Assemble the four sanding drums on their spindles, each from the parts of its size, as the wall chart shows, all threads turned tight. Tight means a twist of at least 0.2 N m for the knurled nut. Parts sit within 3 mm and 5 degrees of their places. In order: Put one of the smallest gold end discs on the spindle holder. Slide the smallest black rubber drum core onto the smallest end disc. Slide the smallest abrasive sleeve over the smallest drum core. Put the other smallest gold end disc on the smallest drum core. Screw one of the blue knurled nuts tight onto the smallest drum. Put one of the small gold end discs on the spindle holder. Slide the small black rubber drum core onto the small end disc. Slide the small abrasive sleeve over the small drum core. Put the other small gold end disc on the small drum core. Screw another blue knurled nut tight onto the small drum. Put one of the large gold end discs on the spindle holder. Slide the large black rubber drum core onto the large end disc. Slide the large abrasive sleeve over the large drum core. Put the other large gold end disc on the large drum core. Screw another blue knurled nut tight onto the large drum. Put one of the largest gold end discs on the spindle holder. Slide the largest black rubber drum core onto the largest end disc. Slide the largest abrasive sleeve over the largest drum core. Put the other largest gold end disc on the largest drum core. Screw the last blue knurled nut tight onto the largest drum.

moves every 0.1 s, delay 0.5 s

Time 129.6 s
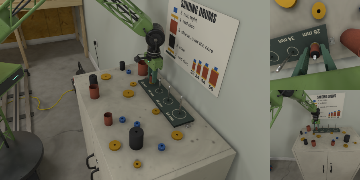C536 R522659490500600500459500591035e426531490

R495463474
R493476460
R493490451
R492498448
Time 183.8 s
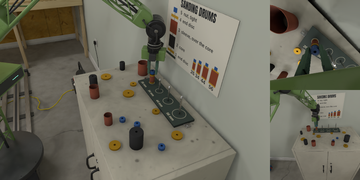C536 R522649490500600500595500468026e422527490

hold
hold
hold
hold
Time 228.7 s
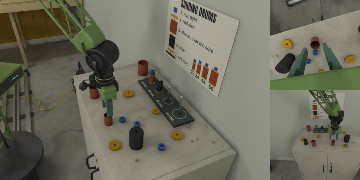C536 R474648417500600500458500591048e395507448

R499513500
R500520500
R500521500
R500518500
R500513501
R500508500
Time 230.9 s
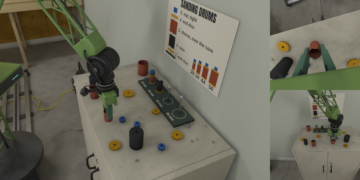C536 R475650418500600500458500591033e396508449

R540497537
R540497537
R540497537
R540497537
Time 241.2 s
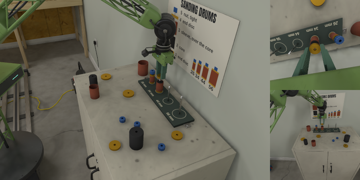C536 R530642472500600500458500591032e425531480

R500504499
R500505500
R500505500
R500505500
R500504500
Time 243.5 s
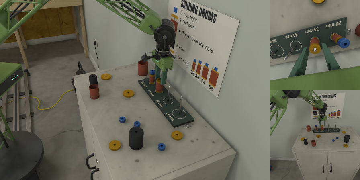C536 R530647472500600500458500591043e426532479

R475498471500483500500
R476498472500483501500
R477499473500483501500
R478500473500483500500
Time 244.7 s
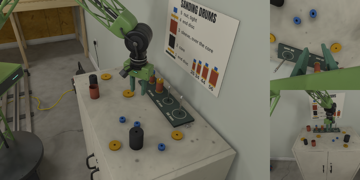C536 R501641436500600500409500542039e407514460

R490525488500492500500
R496520495499497500500
R499512499
R500504500500500500500
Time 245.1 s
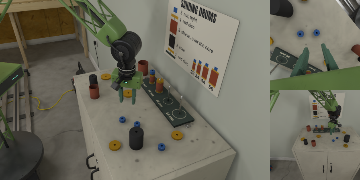C536 R491646424500600500402500517039e404513452

hold
hold
hold
R500500500
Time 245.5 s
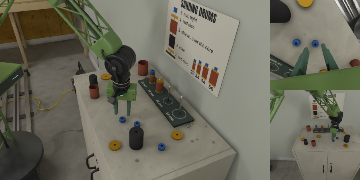C536 R488655420500600500400500510039e405516449

hold
hold
R499509500
R499518500
R500521499
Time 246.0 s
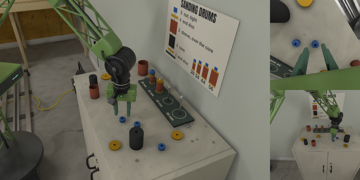C536 R488655420500600500400500510039e406516449

R500517500
R500511500
hold
hold
R500500500500500500476
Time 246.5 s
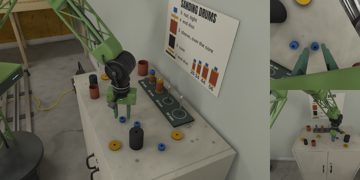C536 R488661420500600500400500510039e408519448

hold
hold
hold
hold
hold
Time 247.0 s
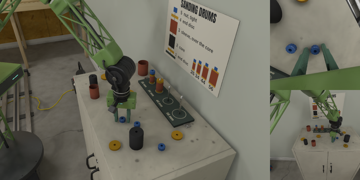C536 R488664420500600500400500510039e410521448

hold
hold
R500489500500498500500
R501476501500495500500
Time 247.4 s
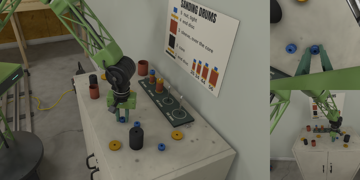C536 R488664420500600500400500510025e410521448

R504462506500491500500
R509456511500487500500
R516457519500484500500
R521465525500482500500
R526476531500481500500
R528484533500482500500
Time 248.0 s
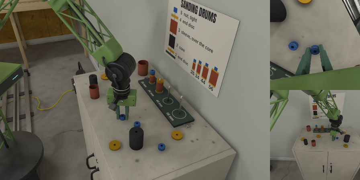C536 R489657420500600500400500504025e406516450

R530492534500482500500
R530497535500482500500
R530499536500482500500
R531500537500481500500
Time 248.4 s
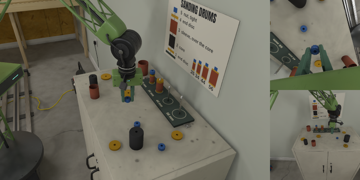C536 R496639430500600500402500479025e404512458

R532501538501482500500
R533502539501483499500
R532504538500485499500
R528506534500489500500
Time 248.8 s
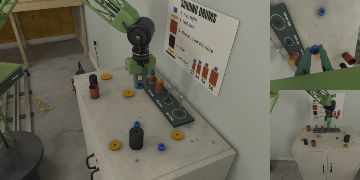C536 R509636446500600500412500452025e411517467

R519510522500494500500
R510513511
R503509504
hold
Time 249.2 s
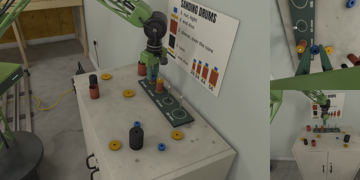C536 R523636463500600500428500430025e420525476

R500501500
hold
R500501500500499500500
hold
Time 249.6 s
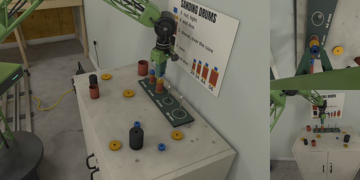C536 R530641472500600500434500425025e425531480

hold
hold
R500501500
R500502499
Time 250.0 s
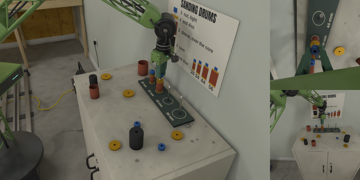C536 R530641472500600500434500425025e425531480

R500504499
R500505499
R500505500
R500504500
R500502500
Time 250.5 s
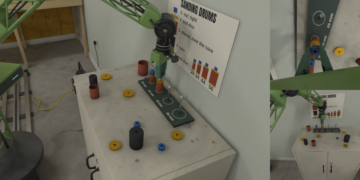C536 R530642472500600500435500424025e425531480

hold
hold
R500501500500518500500
R500501500500535500500
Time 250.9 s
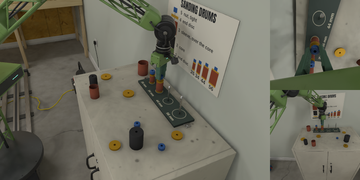C536 R530644472500600500435500424025e426531480

R500501500500539500500
R500501500500540500500
R500501500500541500500
R500501500500540500500
R500501500500540500500
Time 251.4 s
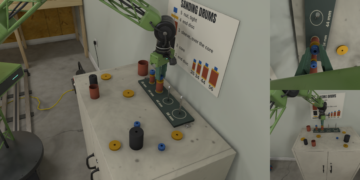C536 R530644472500600500417500444025e426532480

R500501500500540500500
R500501500500540500500
R500501500500541500500
R500501500500541500500
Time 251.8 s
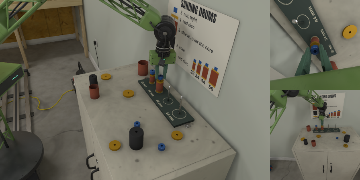C536 R530644472500600500400500502025e426531480

R500501500500540500500
R500501500500540500500
R500501500500540500500
R500501500500540500500
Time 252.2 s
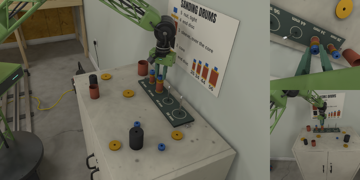C536 R530644472500600500420500560025e426531480

R500501500500540500500
R500501500500540500500
R500501500500540500500
R500501500500540500500
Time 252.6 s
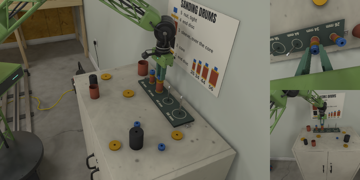C536 R530644472500600500469500595025e426531480

R500501500500540500500
R500501500500540500500
R500501499500540500500
R500501499500540500500
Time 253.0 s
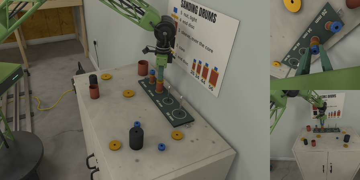C536 R530644472500600500530500595025e426531480

R500501500500540500500
R500501500500540500500
R500501500500540500500
R500501499500540500500
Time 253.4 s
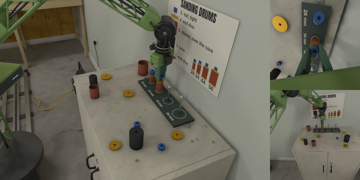C536 R530644472500600500580500560025e426532480

R500501499500539500500
R500501499500539500500
R500501500500534500500
R500501500500518500500
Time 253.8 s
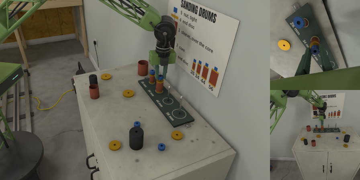C536 R530644472500600500600500502025e426532480

hold
hold
R500501499500483500510
R500501500500466500507
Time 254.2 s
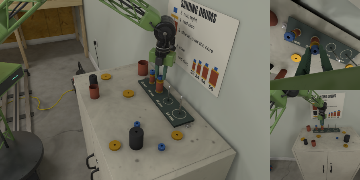C536 R530644472500600500585500447025e426531480

R500501500500461500500
R500500500500460500500
R500500500500460500500
R500500500500461500500
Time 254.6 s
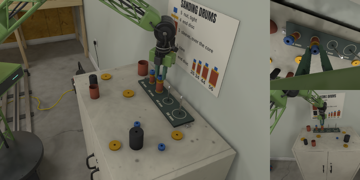C536 R530644472500600500588500453027e426531480

R500500500500461500500
R500500500500461500500
R500500500500461500500
R500500500500461500500
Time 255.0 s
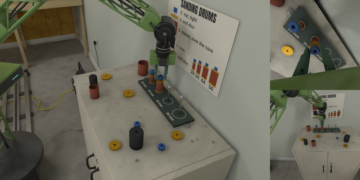C536 R530644472500600500599500512032e426532480

R500500500500461500500
R500500500500461500500
R500500500500461500500
R500500500500461500500
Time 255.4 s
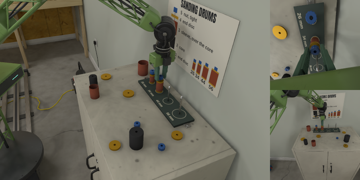C536 R530644472500600500575500566032e426532480

R500500500500461500500
R500500500500461500500
R500500500500461500500
R500500500500461500500
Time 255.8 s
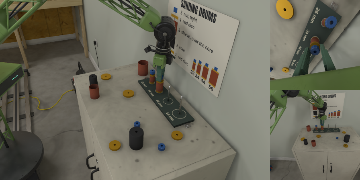C536 R530644472500600500524500597032e426532480

R500500500500461500500
R500500500500461500500
R500500500500461500500
R500500500500461500500
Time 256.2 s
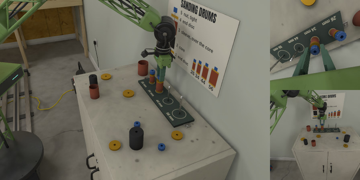C536 R530644472500600500464500593032e426532480

R500500500500461500500
R500500500500461500500
R500500500500461500500
R500500500500461499500
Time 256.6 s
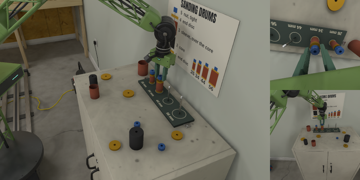C536 R530644472500600500417500556032e426532480

R500500500500461499500
R499499500500461500500
R500500500500461500500
R500500500500473500484
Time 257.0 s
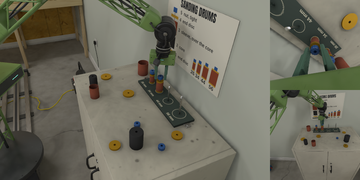C536 R530644472500600500400500499032e426532480

R500500500500505500500
R500500500500530500500
R500500499500539500500
R500500500500540500500
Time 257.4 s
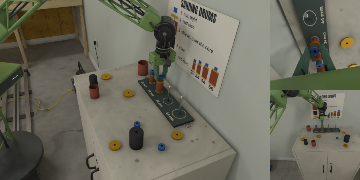C536 R530644472500600500419500442032e426531480

R500500500500539500500
R500500500500539500500
R500500499500539500500
R500500499500539500500
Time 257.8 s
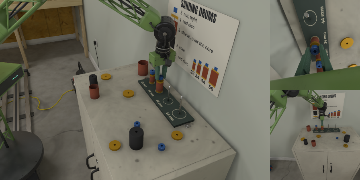C536 R530644472500600500405500468025e426532480

R500500499500539500500
R499500500500539500500
R499500500500540500500
R499500500500540500500
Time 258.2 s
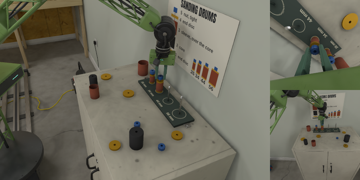C536 R530644472500600500404500528025e426532480

R499500499500539500500
R499500499500539500500
R499500500500539500500
R499500500500539500500
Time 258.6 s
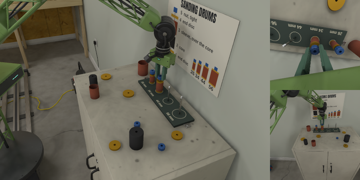C536 R530644472500600500438500578025e426532480

R499500500500539500500
R499500500500539500500
R499500500500539500500
R499500500500539500500
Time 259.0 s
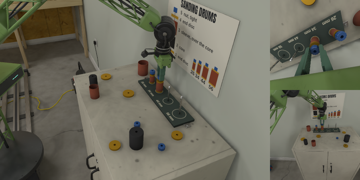C536 R530644472500600500493500600025e426532480

R499500500500539500500
R499500500500539500500
R499500500500539500500
R499500500500539500500
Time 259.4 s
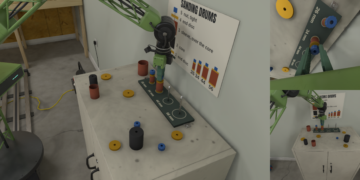C536 R530645472500600500551500586025e426532480

R500500500500539500500
R500500500500539500500
R500500500500539500500
R500500500500540500500
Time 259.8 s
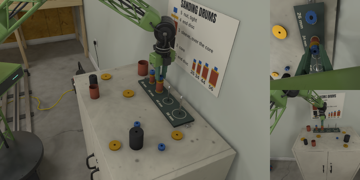C536 R530645472500600500591500541025e426532480

R500500500500539500500
R500500500500528499500
R500500500500513499500
R500500500500503500500
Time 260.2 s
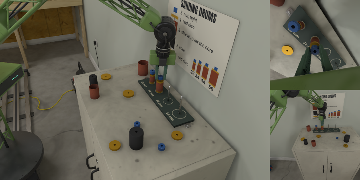C536 R530645472500600500598500482025e426532480

hold
R500500500500499500510
R500500500500489500507
R500500500500473500500
